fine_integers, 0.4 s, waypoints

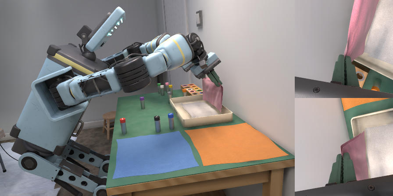R 713 -246 956, 55 1 -83, -83 1 -55, 2. L 717 -41 953, 55 0 -84, -84 1 -55, 2. Base. Camera 359 -1109 1178, 6 96 -27, 99 -9 -11
71332,-24647,95615,-18825,18913,-5590,206,71650,-4056,95312,-18806,19017,-5626,158,0,0,0

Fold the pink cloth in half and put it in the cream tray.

71325,-24671,95641,-18814,18914,-5598,437,71620,-4067,95345,-18804,19008,-5624,35,-1,3,0
